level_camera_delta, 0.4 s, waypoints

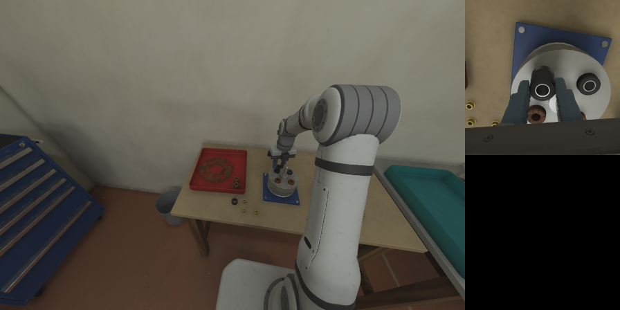R 230 563 541, 0 100 1, 99 0 10, 29. Base. Head 10 42. Camera 703, 0 67 74, 100 0 0

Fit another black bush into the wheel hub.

R500506500500500500471 E499500
